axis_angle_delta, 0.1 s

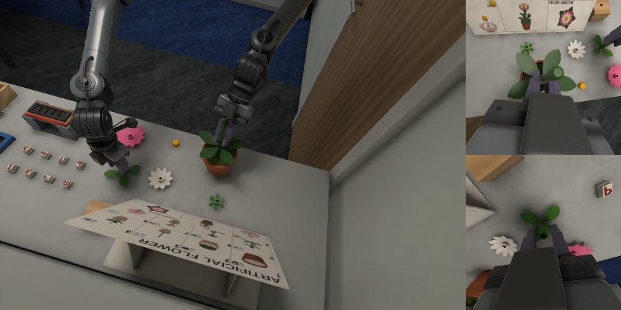R 294 -292 50, 0 0 -100, -55 -84 0, 34. L 268 19 153, 52 -34 -79, -55 -84 0, 17. Base. Camera 671 -39 731, -52 13 -85, 7 99 11

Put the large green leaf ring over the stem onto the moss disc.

right position: -0.1 0.1 -1.2
left position: -0.1 0.1 -1.1; rotation: -0.28 0.59 -0.76 0.1; gripper: 0.0
base: 0.0 0.0 0.0
